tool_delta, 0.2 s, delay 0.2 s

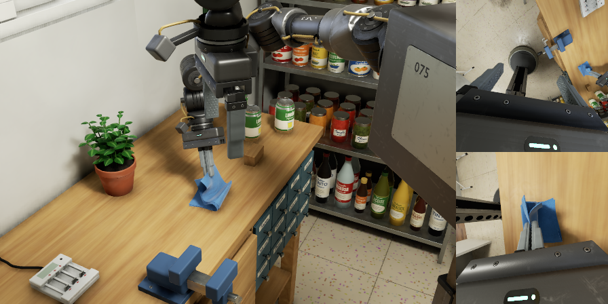R -58 761 1141, 14 87 -47, -91 30 28, 3. L -9 331 609, 0 100 0, -29 0 96, 110. Camera 1723, 0 52 85, 100 1 0

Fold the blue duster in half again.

R513454469479499491497 L499500500
